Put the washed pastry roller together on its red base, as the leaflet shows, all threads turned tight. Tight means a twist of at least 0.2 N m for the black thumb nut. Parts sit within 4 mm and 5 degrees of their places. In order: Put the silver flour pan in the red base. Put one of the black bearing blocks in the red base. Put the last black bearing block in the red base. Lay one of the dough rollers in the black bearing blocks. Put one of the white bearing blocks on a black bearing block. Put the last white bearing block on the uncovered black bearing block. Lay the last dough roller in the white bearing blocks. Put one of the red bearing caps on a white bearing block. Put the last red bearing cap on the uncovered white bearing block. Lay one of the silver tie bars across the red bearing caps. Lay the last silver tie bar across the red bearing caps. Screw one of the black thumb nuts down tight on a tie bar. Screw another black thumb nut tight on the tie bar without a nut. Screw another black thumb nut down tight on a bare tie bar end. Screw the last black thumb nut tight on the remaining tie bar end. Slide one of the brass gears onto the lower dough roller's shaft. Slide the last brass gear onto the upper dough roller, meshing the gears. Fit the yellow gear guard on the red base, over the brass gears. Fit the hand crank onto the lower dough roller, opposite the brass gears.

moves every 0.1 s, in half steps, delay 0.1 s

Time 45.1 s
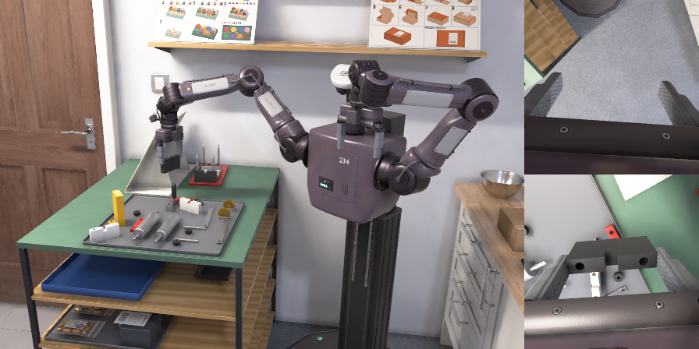C520 R410655729499600500553501585096e489577729 L566604593500600500570500429110e641566591

R550480578500536500500
R547484583500536500500
R546486588500536500500e530494513
R543488591502536499500e523494507
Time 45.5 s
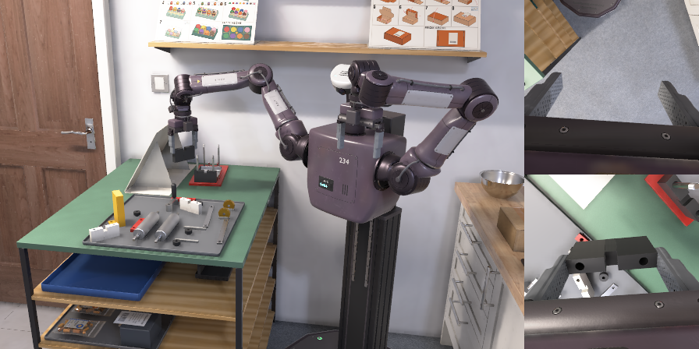C520 R420650747500600500574500567096e497576736 L566604593500600500570500429110e641566591

R540490594502534499500e515502512
R537494597500534500500e505508515
R534498600500534500500e496508508
R531498599502534499500e487510500
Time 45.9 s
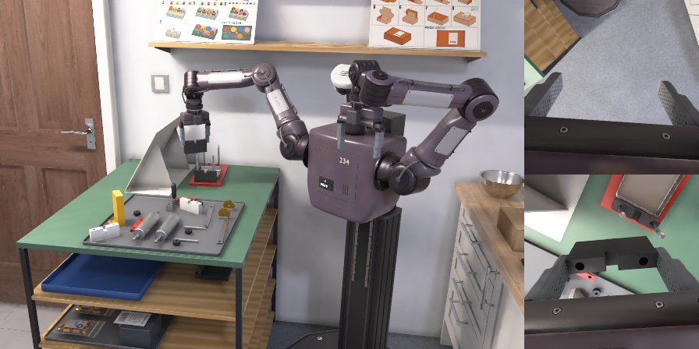C520 R429649768500600500590500544096e501576738 L566604593500600500570500429110e641566591

R531496599502532499500e478518503
R527496599500532500500
R524498595501532502500
R520498590503530501500
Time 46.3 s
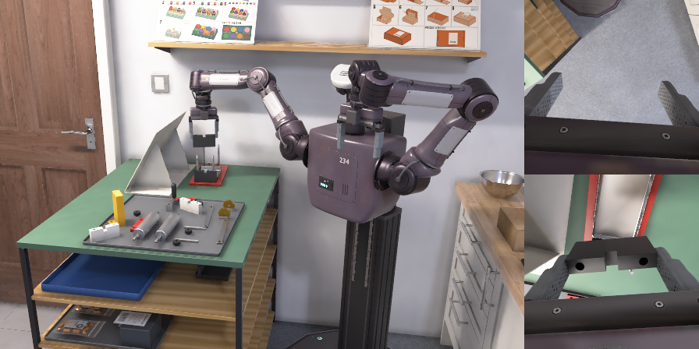C520 R435649790500600499598500520096e495580740 L566604593500600500570500429110e641566591

R514496573502526499500
R508494554502520499500
R505494532500514500500
R503494516500508500500
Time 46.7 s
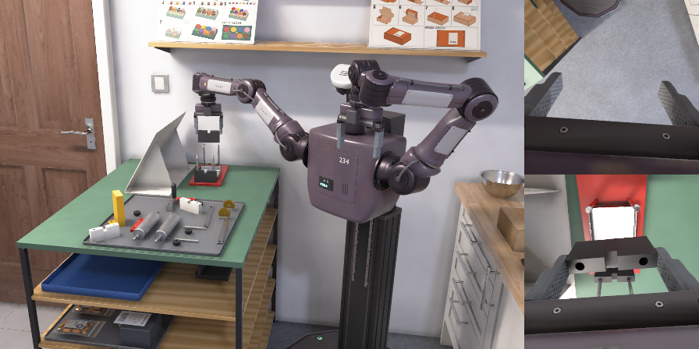C520 R437648807500600500600500500096e486590741 L566604593500600500570500429110e641566591

R504496507
hold
hold
hold
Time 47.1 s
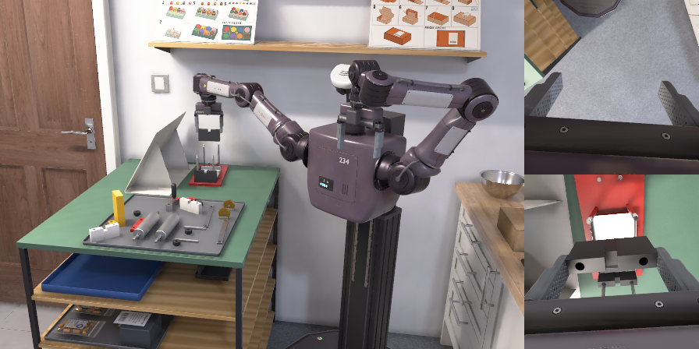C520 R438648809500600500600500496096e485592742 L566604593500600500570500429110e641566591

hold
R506500511
R508504523
R508514531501502502500
R509520533
